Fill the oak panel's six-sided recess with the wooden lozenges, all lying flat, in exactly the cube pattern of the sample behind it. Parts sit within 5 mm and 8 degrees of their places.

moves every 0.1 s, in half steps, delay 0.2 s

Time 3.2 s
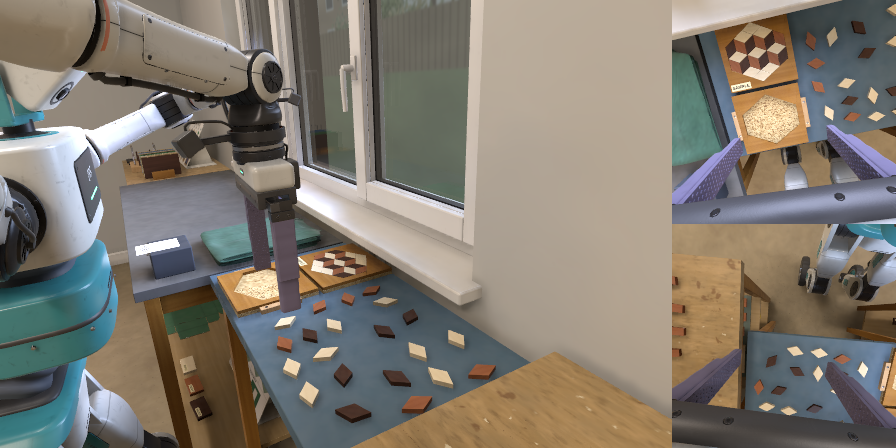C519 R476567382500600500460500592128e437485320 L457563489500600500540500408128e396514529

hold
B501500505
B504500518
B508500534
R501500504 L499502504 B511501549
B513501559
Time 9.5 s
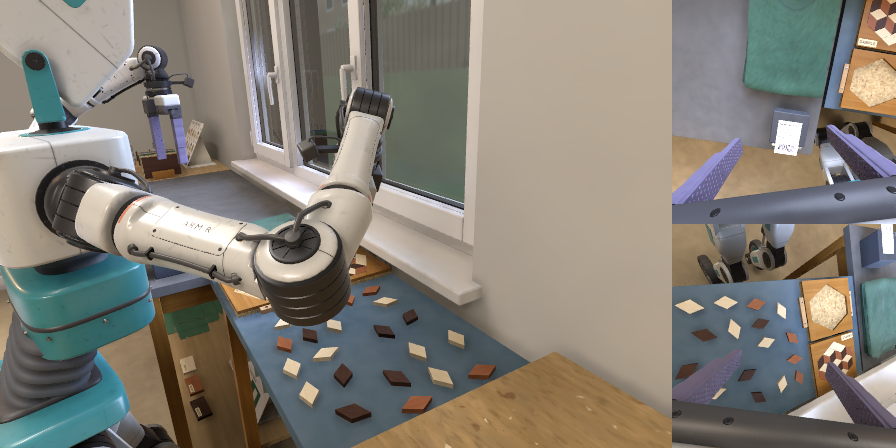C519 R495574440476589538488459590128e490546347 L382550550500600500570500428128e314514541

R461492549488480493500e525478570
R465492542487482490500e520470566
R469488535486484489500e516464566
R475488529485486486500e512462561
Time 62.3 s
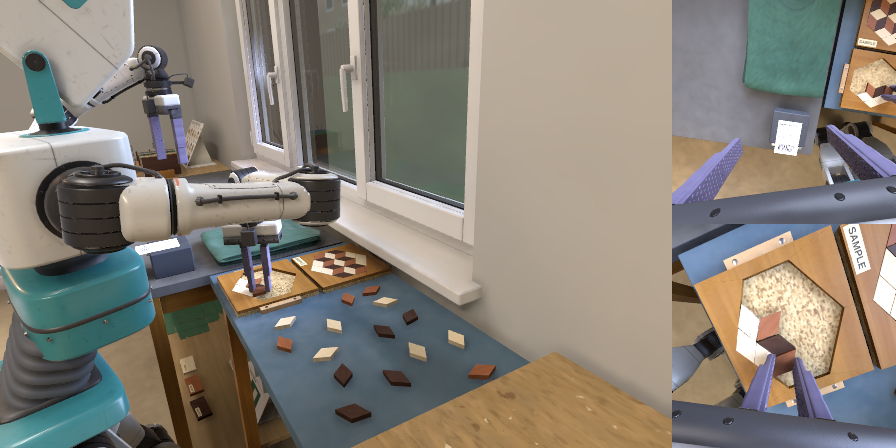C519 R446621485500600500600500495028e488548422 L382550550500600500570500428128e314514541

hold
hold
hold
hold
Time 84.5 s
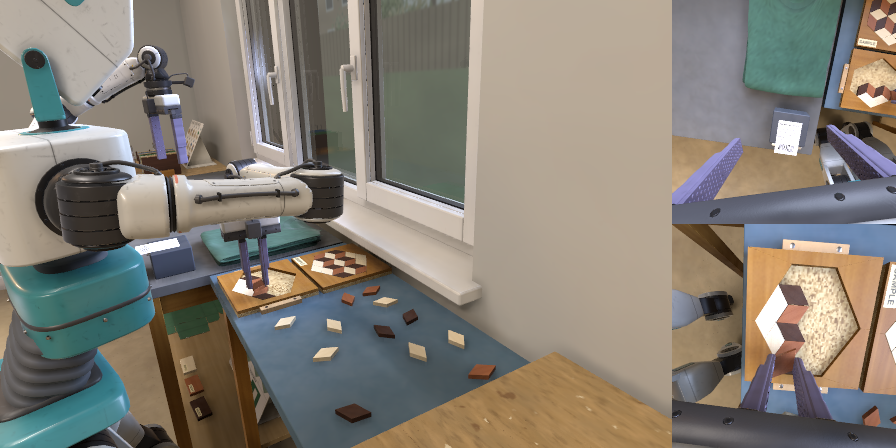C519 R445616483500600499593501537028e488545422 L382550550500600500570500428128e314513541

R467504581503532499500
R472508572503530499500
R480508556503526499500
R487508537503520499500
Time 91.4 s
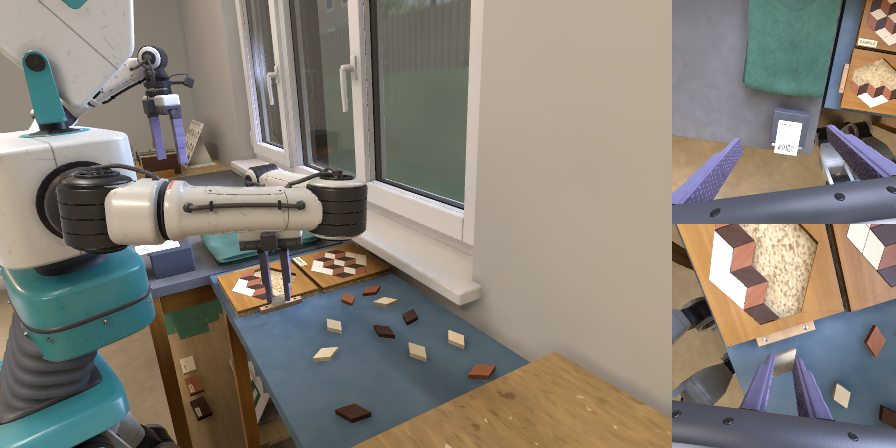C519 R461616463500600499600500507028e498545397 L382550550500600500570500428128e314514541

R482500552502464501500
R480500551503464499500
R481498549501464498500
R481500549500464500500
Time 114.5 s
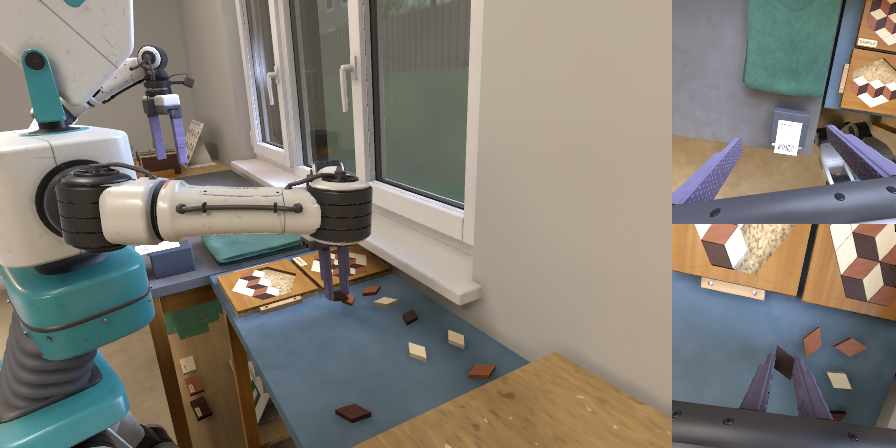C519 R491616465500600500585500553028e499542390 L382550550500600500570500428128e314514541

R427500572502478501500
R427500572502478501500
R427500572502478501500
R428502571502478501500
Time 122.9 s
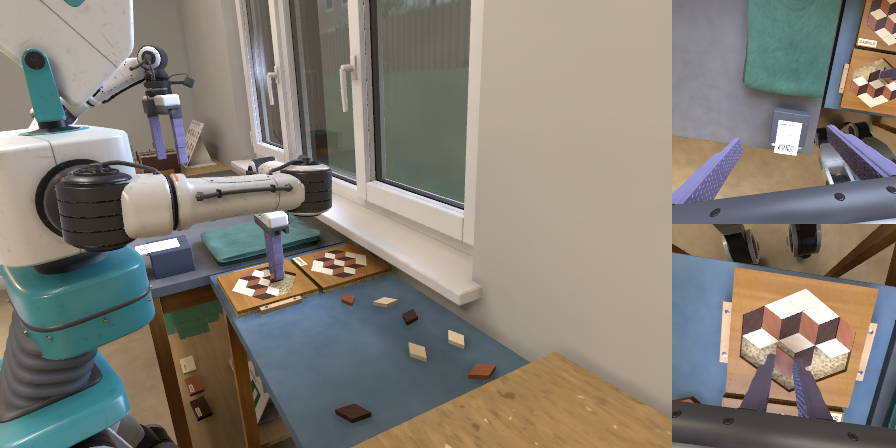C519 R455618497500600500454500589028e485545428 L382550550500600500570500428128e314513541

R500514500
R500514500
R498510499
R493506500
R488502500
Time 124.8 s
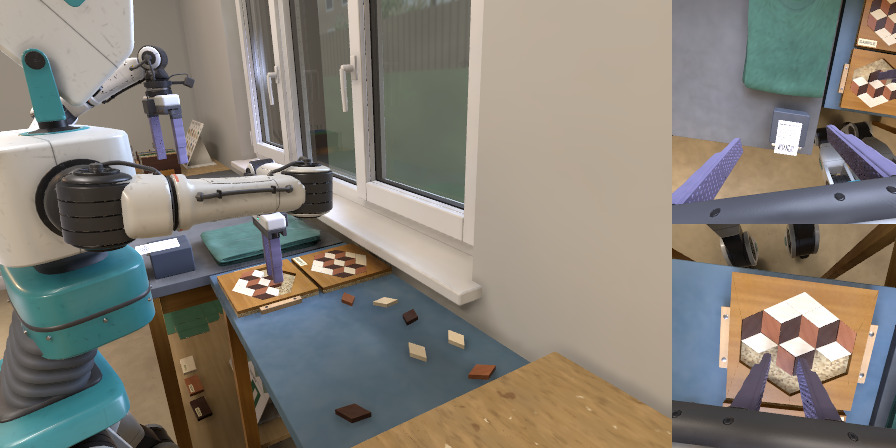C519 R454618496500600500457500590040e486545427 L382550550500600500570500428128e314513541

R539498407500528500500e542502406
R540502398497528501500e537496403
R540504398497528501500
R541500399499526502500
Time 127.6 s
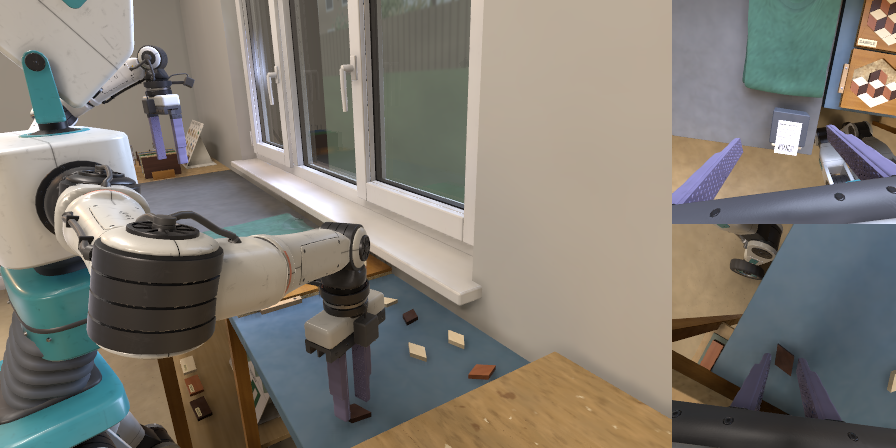C519 R499623385500600500563500578040e466534320 L382550550500600500570500428128e314514541

hold
R500500500500500500460
hold
hold
hold
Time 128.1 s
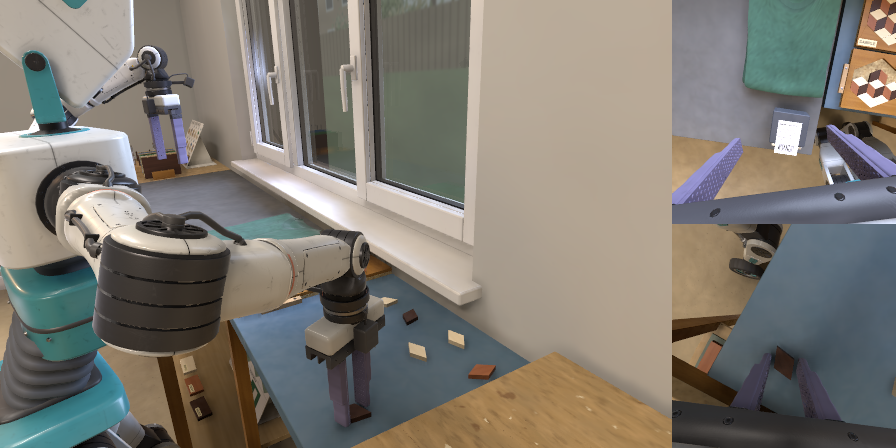C519 R499625385500600500563500578040e467534321 L382550550500600500570500428128e314514541

hold
hold
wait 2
R500482504
R497464512e499506497
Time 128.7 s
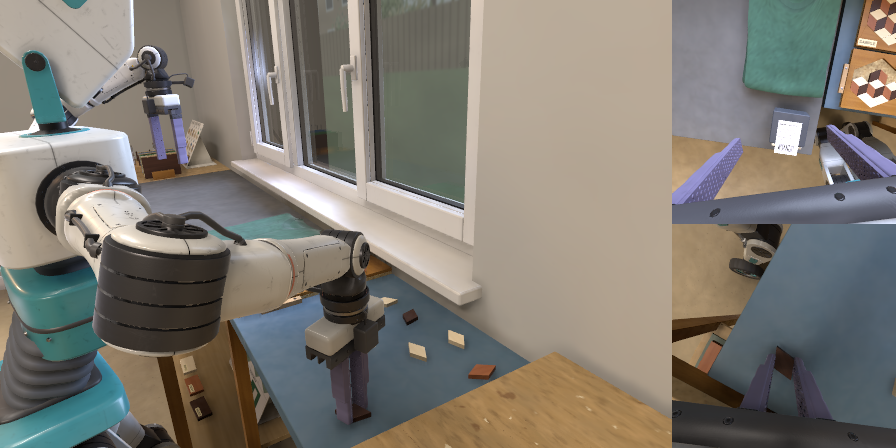C519 R499625385500600500563500578028e467534321 L382550550500600500570500428128e314514541

R487460532e512510507
R478464555499498502500
R470478575499496502500
R466492589
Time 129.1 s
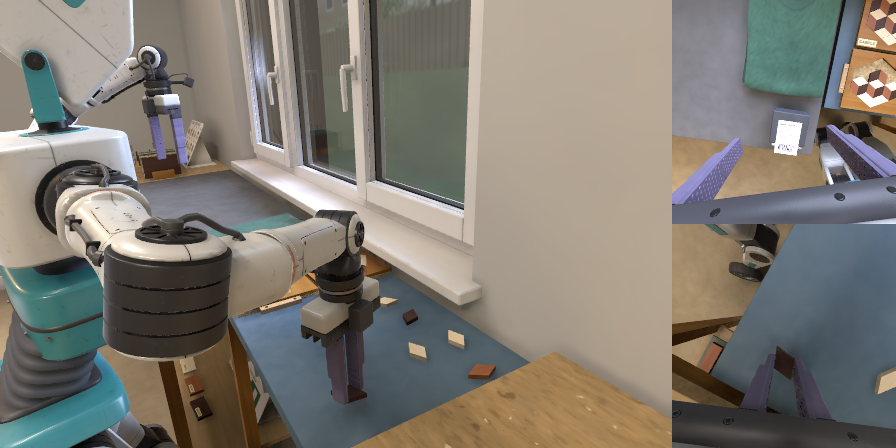C519 R497618390501600500563500578028e468536321 L382550550500600500570500428128e314514541

R464500596502498501500
R463500595502496501500
R463500595
R464500596e556506596
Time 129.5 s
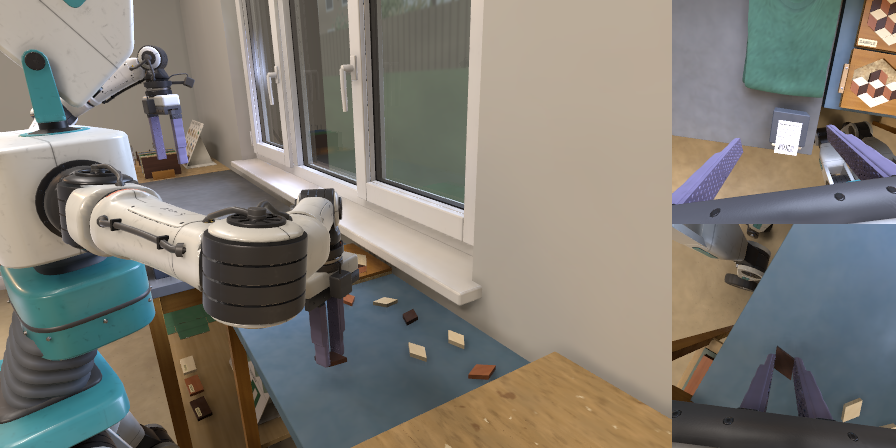C519 R490616410500600499561501579028e481538334 L382550550500600500570500428128e314514541

R463500595500498500500e550502601
R464500596503496499500
R463500595503496499500
R463500595
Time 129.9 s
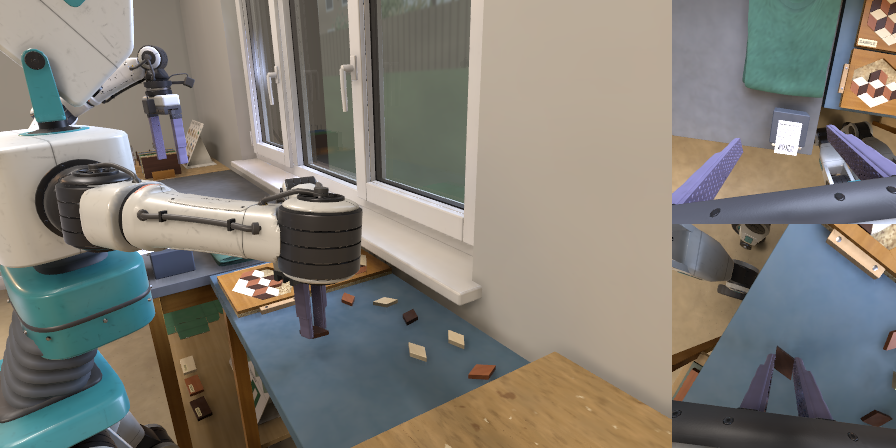C519 R481616431500600499560501580028e494540355 L382550550500600500570500428128e314513541

R464500596502498501500
R464500596502496501500
R464500593
R464500593501498498500
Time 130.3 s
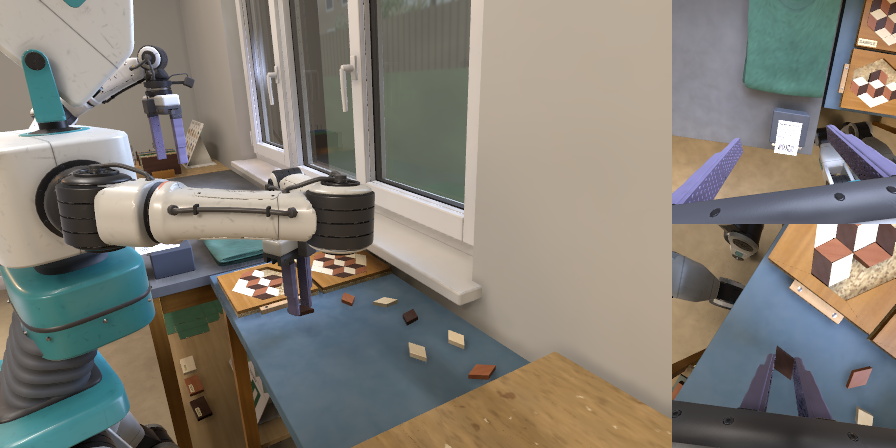C519 R473616452500600499558501582028e499542379 L382550550500600500570500428128e314514541

R464498596503496499500e482496602
R464498596
R465502587502498501500
R470506575
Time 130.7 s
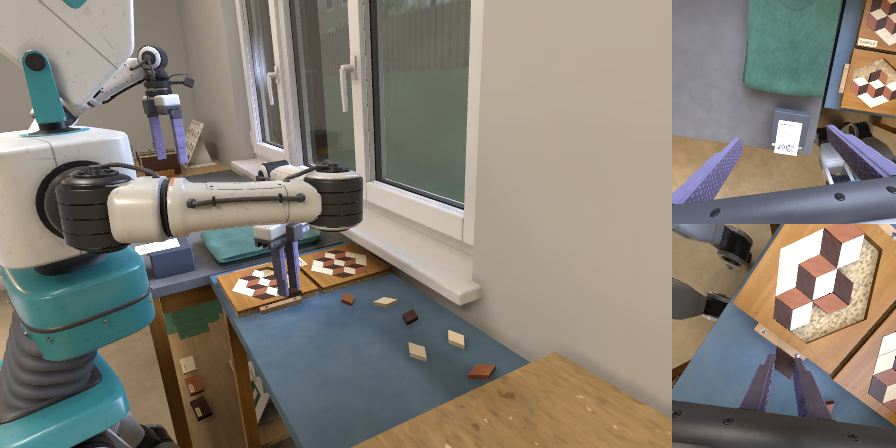C519 R465616473500600499556500583028e497543403 L382550550500600500570500428128e314514541

R479510557503498499500
R487510539503496499500
R495506520
R497504508
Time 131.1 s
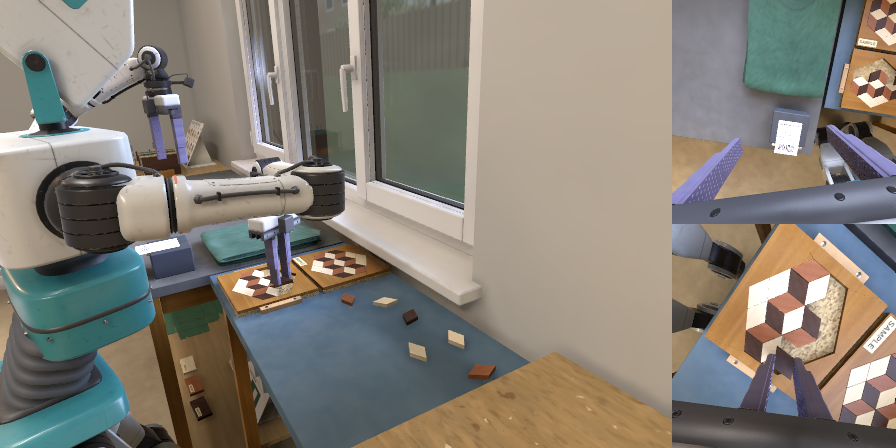C519 R459617488500600500555500584028e490544419 L382550550500600500570500428128e314514541

R499502502
hold
hold
R500508500
R502516501
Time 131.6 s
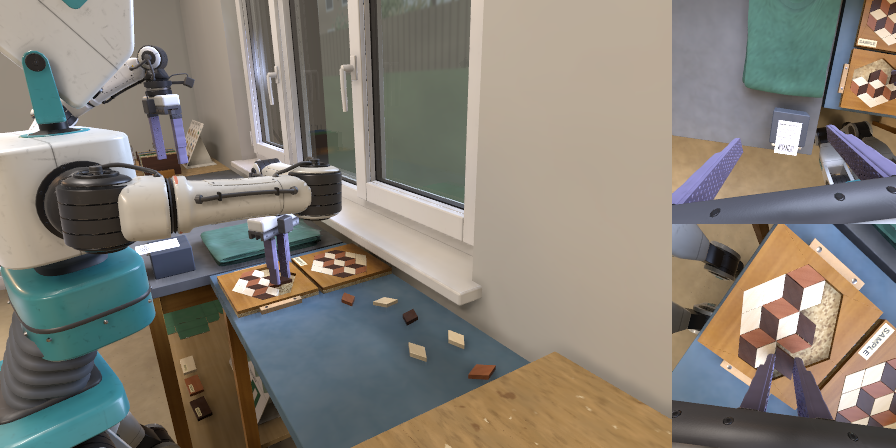C519 R458618490500600500554500584028e489545422 L382550550500600500570500428128e314514541

R502514501
R499508502
R491506499
R486504501
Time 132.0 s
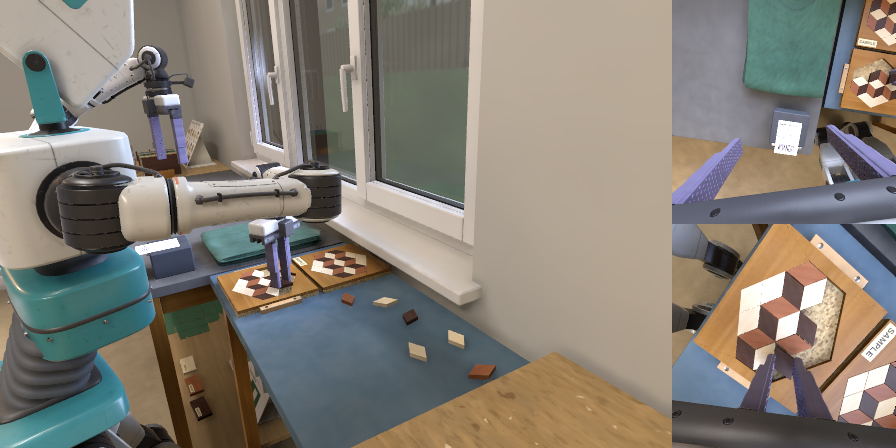C519 R459620490500600500554500584028e489546422 L382550550500600500570500428128e314514541

R493506500
R502504501500500500512
hold
hold
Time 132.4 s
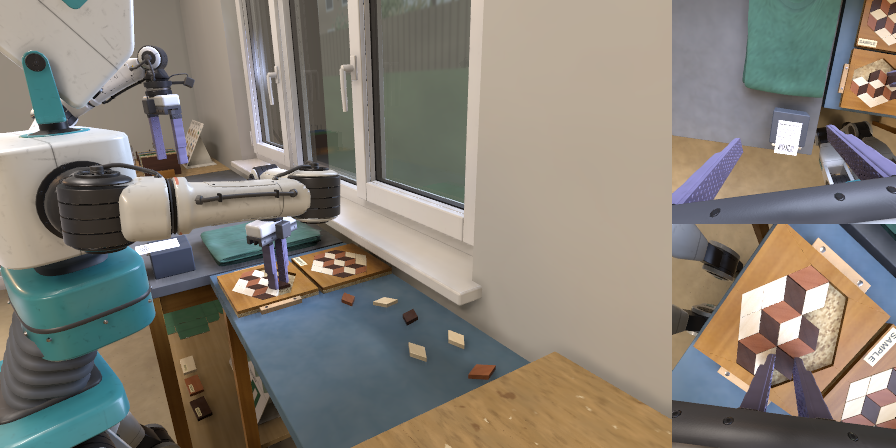C519 R457621490500600500554500584028e488546422 L382550550500600500570500428128e314514541

hold
hold
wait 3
R506482499500502500500
R512468496
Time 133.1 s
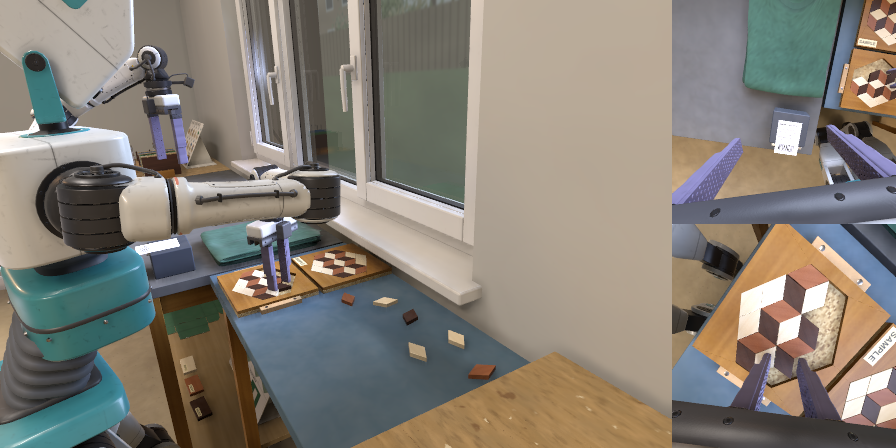C519 R457621491500600500554500584040e489547422 L382550550500600500570500428128e314514541

R533472488500506500500
R556484478500508500500
R574492471499508502500
R588498468500510500500
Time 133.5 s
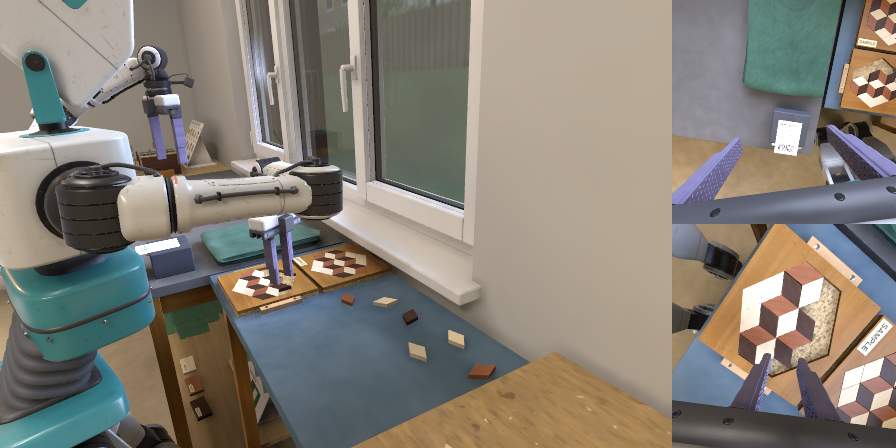C519 R461617489500600500556500583040e490544420 L382550550500600500570500428128e314514541

R595504465500510500500
R595508465500508500500
R588512468498508499500
R580516469498510499500
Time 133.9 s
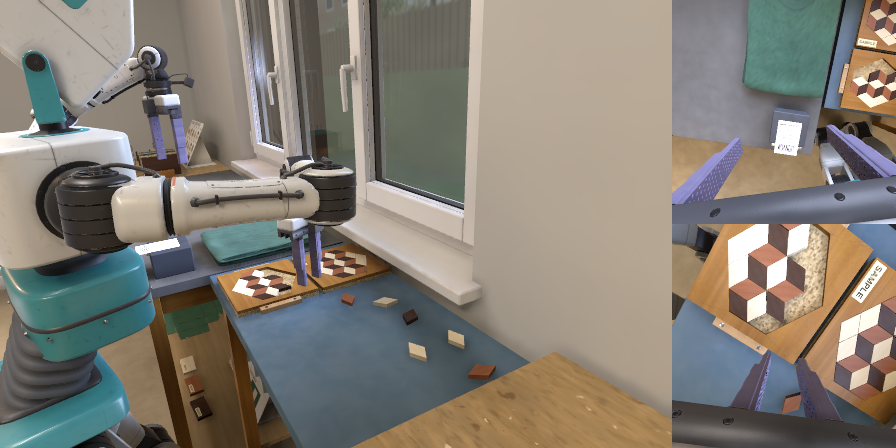C519 R480616482500600500562500579040e495543408 L382550550500600500570500428128e314514541

R560518476
R540514485501504498500
R520508494
hold
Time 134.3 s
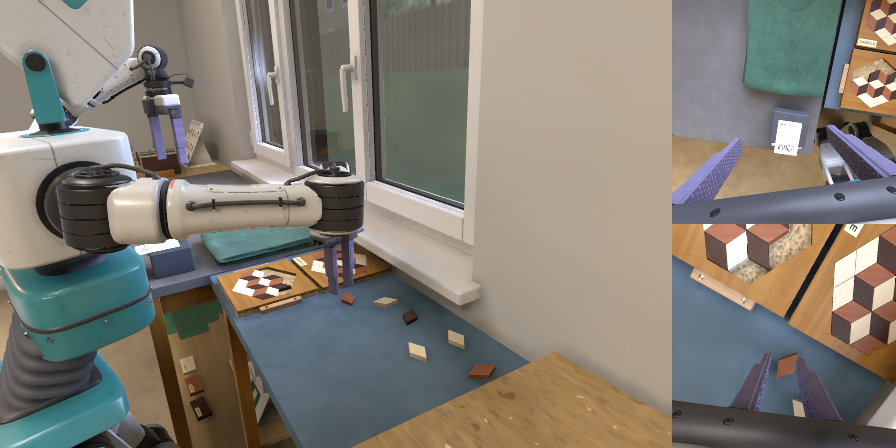C519 R497619476499600500566501575040e497544401 L382550550500600500570500428128e314514541

hold
hold
R499512502500502500500
R499522502
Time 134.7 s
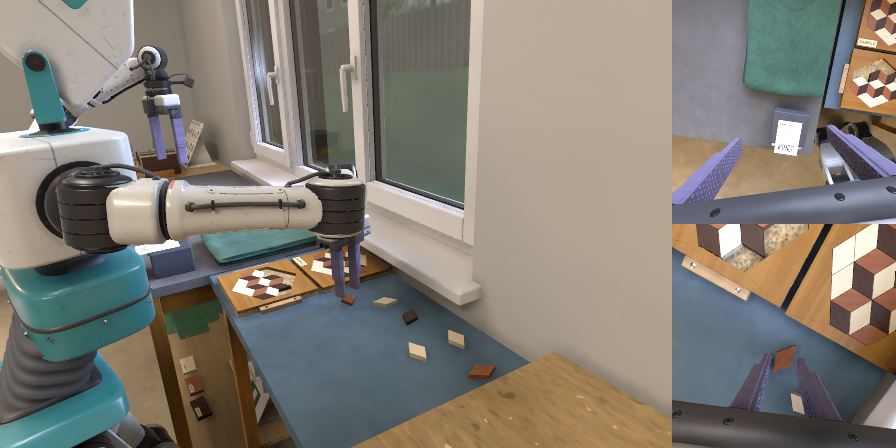C519 R499620475500600500567500574040e497545400 L382550550500600500570500428128e314514541

R499522502
R500514500
R500508500
hold
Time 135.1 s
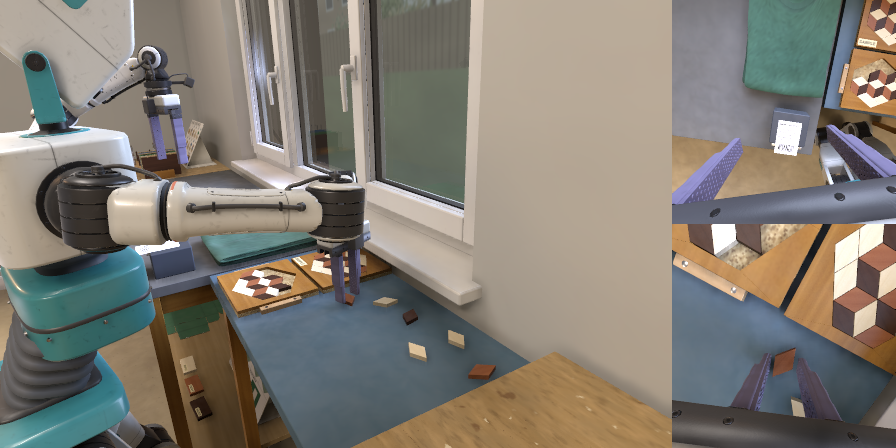C519 R499624475500600500568500574040e497546400 L382550550500600500570500428128e314514541

hold
R500500500500500500460
hold
hold
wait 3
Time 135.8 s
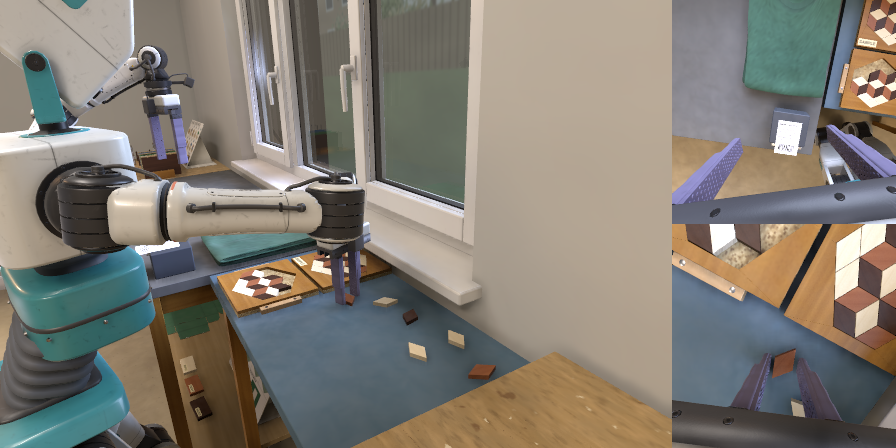C519 R499625475500600500568500574040e497547400 L382550550500600500570500428128e314514541

hold
hold
R497482501500504500500
R491464506500510500500
R474458519500520500500
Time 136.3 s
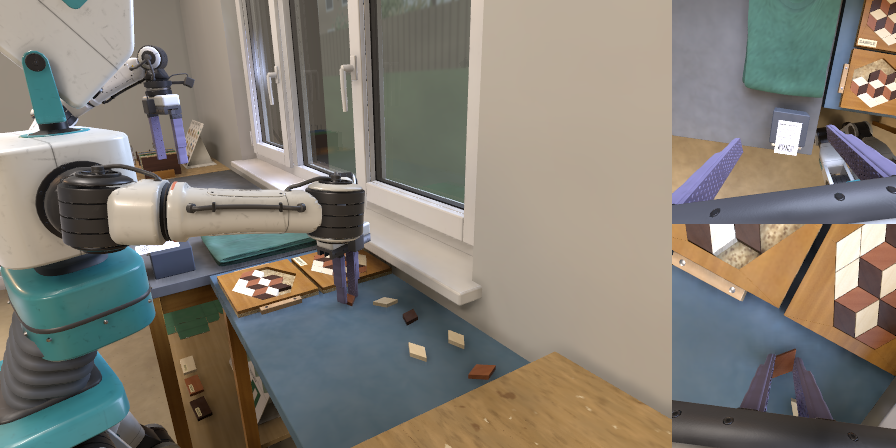C519 R499624475500600500568500573028e497547400 L382550550500600500570500428128e314514541

R454462533499528502500
R438478544498530499500
R427492549498530499500
R422500553500532500500
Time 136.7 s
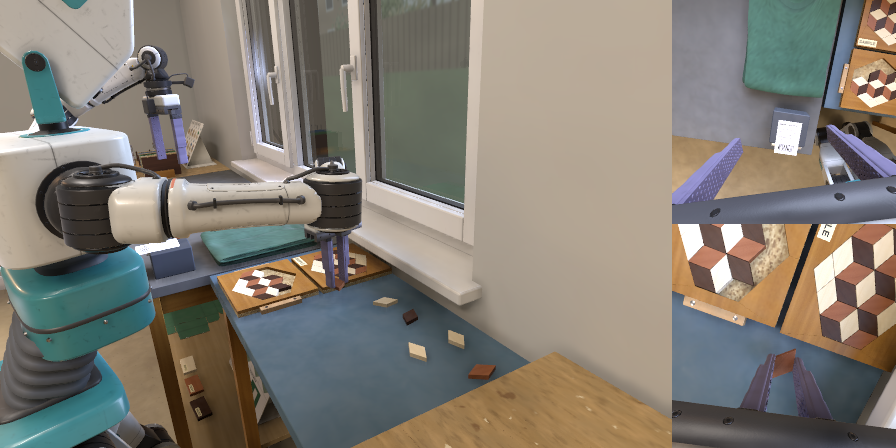C519 R492616480500600500580500561028e496544404 L382550550500600500570500428128e314514541

R423500556502532501500
R424500554502532501500
R422500553502532501500e467494562
R422500553500532500500e460494565
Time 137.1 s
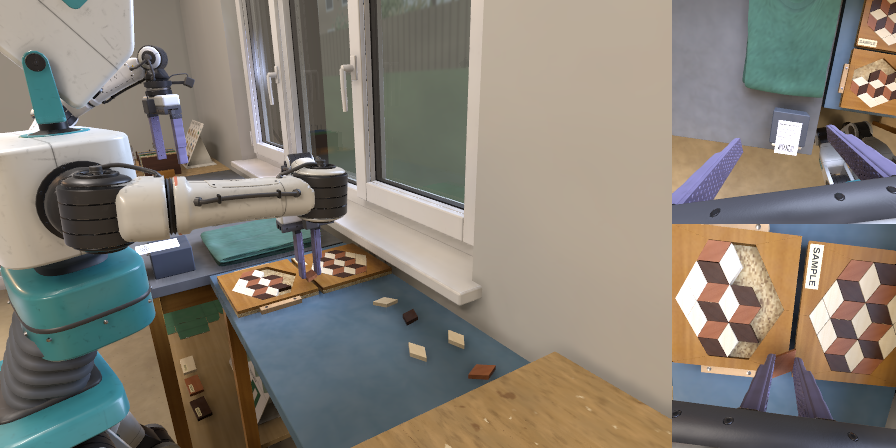C519 R475616492500600499592500540028e491544417 L382550550500600500570500428128e314514541

R424500554500532500500e456506560
R429504550502532501500e455508557
R438506544503530499500
R454508533503526499500
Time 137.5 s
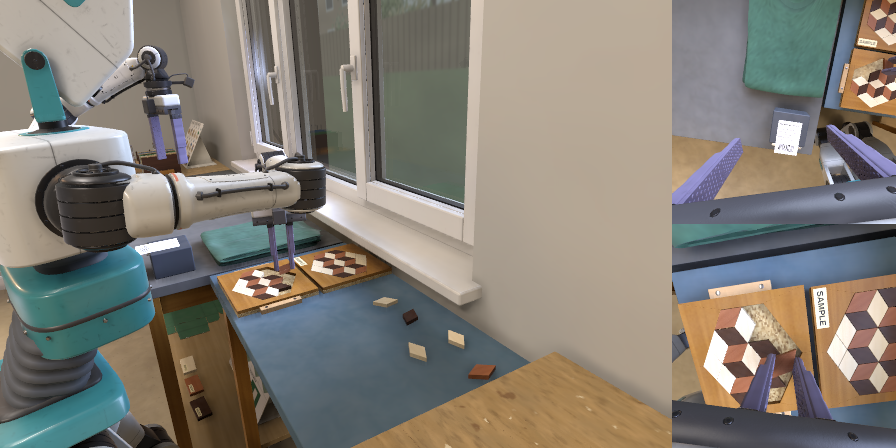C519 R457616504500600499599501515028e482544432 L382550550500600500570500428128e314514541

R469508521500520500500
R483506513500512500500
R491504506502506501500
hold
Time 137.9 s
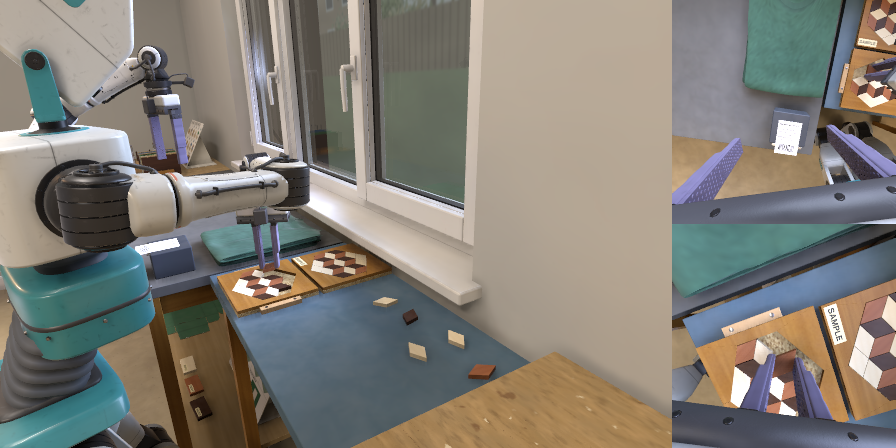C519 R448617510500600499600500497028e475545440 L382550550500600500570500428128e314514541

hold
R502508501
R502516501498500499500
R502516501
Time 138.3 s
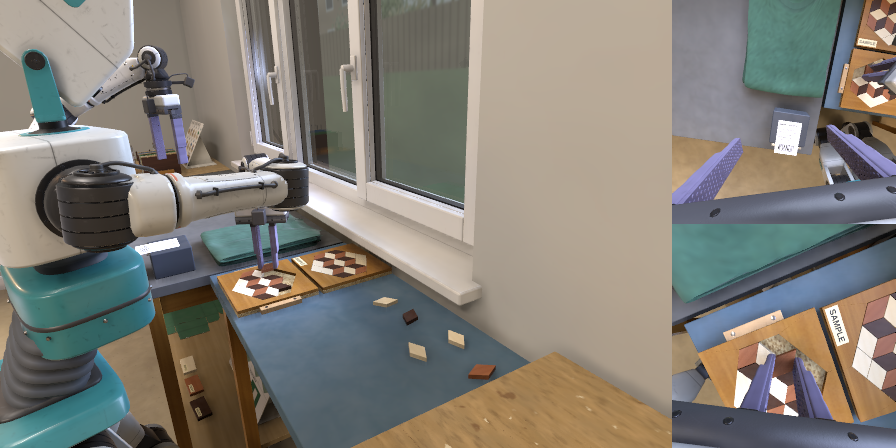C519 R448618511500600500600501496028e474546440 L382550550500600500570500428128e314514541

R500510500
R497504493
R493504489
R497504493
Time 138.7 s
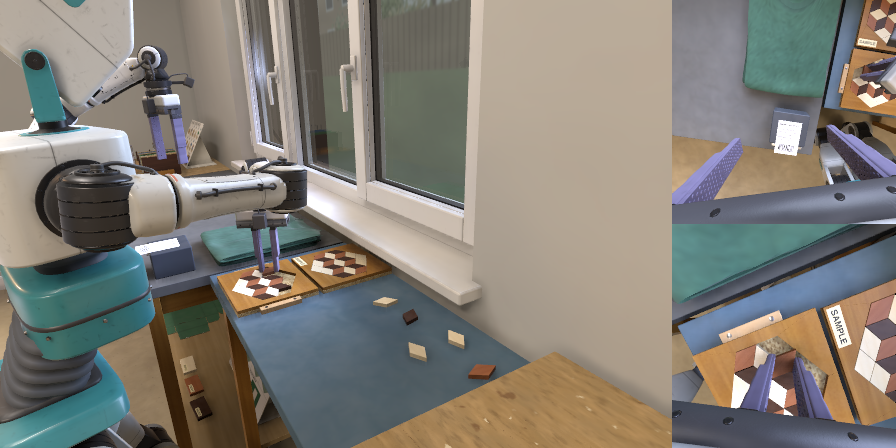C519 R448621511500600500600500496028e473547441 L382550550500600500570500428128e314514541

R502504501500500500512
hold
hold
hold
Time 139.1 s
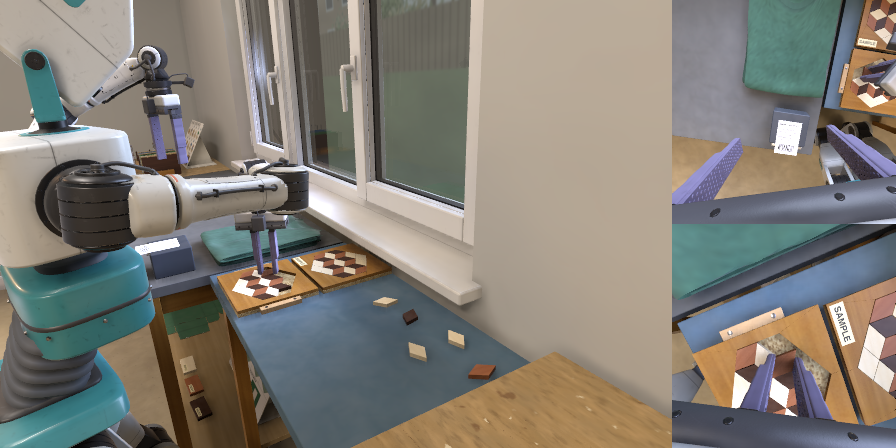C519 R447622510500600500600500496028e474547440 L382550550500600500570500428128e314514541

hold
hold
R504482498500496500500
R510466492500492500500
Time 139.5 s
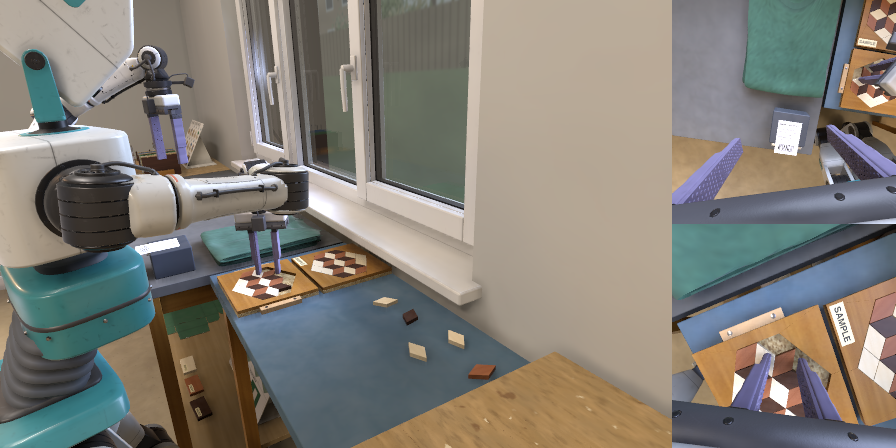C519 R447622510500600500600500496040e474548440 L382550550500600500570500428128e314514541

R526470476500484500500
R542484458500476500500
R561494444500474500500
R570498433499472502500
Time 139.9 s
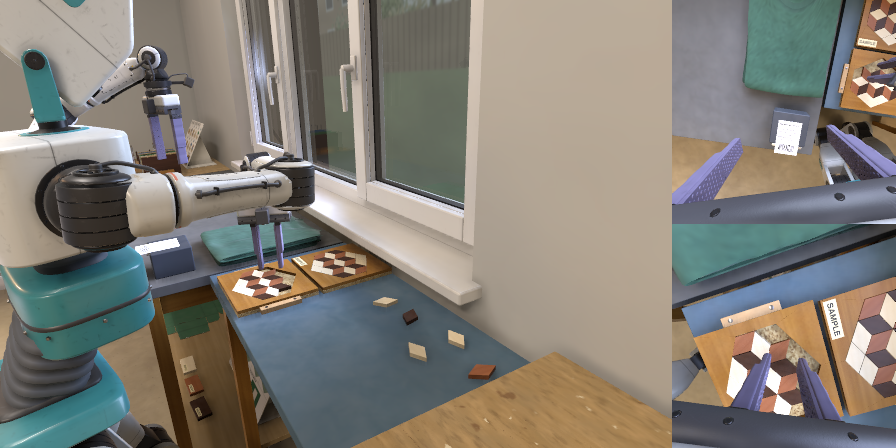C519 R452616506500600500600500505040e477545437 L382550550500600500570500428128e314514541

R573500428499472502500
R576500427500474500500
R576500427498474499500
R575502429497472501500
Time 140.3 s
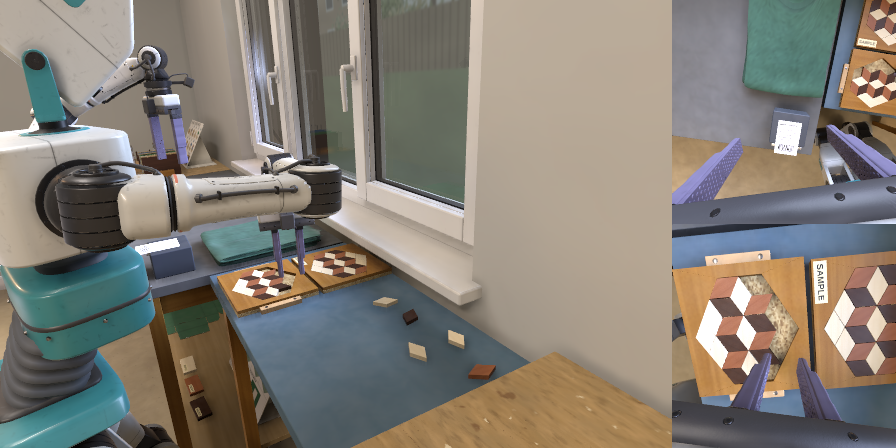C519 R467616491500600501596500526040e489544422 L382550550500600500570500428128e314514541

R575502429497472501500
R576500427498474499500
R576500427498474499500
R575500429500474500500
